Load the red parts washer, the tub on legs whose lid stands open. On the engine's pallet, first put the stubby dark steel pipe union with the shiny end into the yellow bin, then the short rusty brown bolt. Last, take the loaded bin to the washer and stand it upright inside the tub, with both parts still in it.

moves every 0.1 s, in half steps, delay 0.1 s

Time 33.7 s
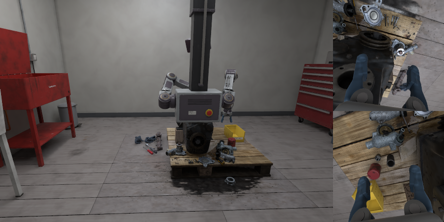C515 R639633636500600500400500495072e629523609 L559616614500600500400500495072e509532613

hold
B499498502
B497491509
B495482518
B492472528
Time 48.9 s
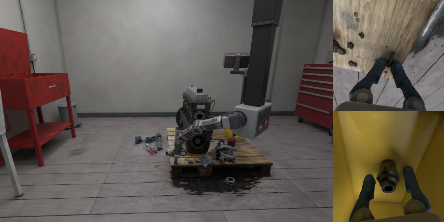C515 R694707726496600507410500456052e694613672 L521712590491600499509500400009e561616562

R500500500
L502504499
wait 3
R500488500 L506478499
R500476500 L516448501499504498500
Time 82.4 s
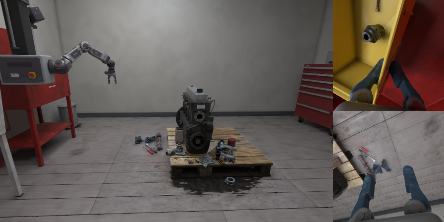C515 R366551689501600497400502505052e323468649 L149573712531594515406532491003e152501646

L502556499
L502542499e508542507
L500524500e507530505
Le504518504
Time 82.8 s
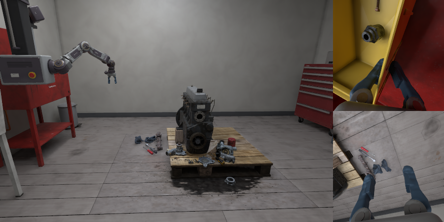C515 R366551689501600497400502505052e323469649 L149580712531594515406532492003e153508647

hold
L500500500
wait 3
L500502500500500500534
hold
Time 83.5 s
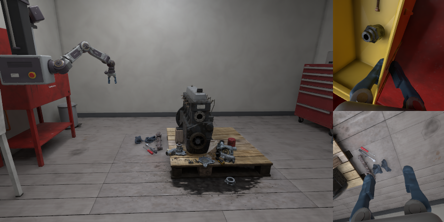C515 R365551689501600497400502505052e323468649 L149580712531594515406533492003e153509647

hold
hold
hold
hold
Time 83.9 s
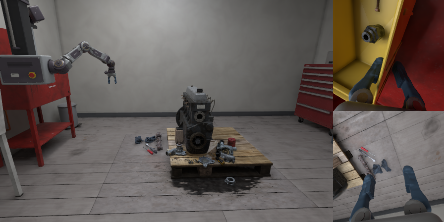C515 R365551689501600497400501505052e323468649 L149581712531594515406532492028e153509647

hold
hold
L500490500
L502474499498502501500
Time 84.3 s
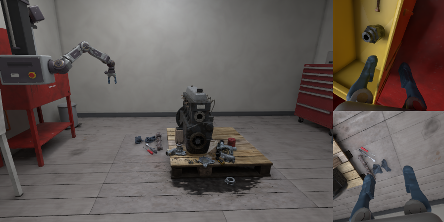C515 R365551689501600497400502505052e323468649 L149580712531594515406533492040e153509647

L502448495496504504500
L503420487491510509500
L503398479487514515500
L505386470483518520500
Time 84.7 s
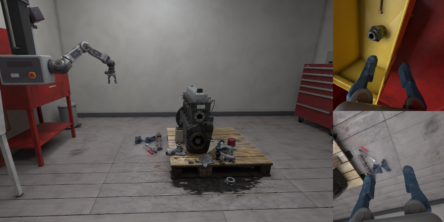C515 R365551689501600497400501505052e323468649 L150571711529595512405530494040e154499647

L506380463482518522500
L508380458481520525500
L508382453479520526500
L508386453479520526500
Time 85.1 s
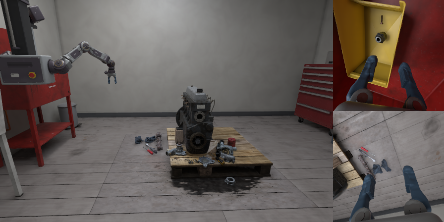C515 R365551689501600497400501505052e323469649 L151551705517599500401517502040e160483645

L507396456481518525500
L507408461483516524500
L504430469487512520500
hold
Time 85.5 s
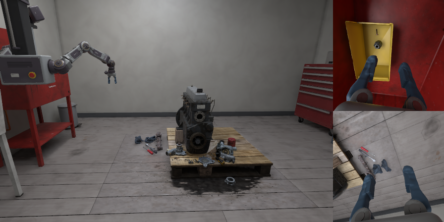C515 R365551689501600497400502505052e323468649 L152534698502599490401503512040e170473642

hold
L499496498
hold
hold
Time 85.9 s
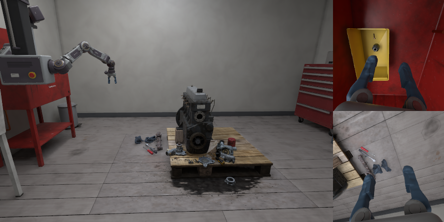C515 R365551689501600497400502505052e323468649 L152531697498599488401500513040e172472642

hold
hold
L502500499
L503500501
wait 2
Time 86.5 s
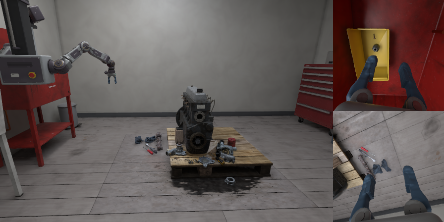C515 R365551689501600497400502505052e323468649 L152531697498599487401500513040e172472642

hold
hold
hold
hold
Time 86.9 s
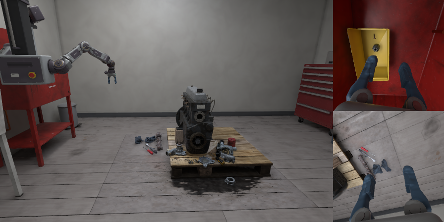C515 R365551689501600497400502505052e323468649 L152531697498599487401500513040e172472642

hold
hold
hold
hold
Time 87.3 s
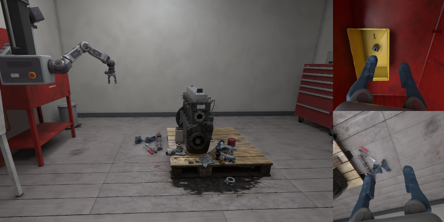C515 R365551689501600497400502505052e323468649 L152531697498599487401500513040e172472642

done
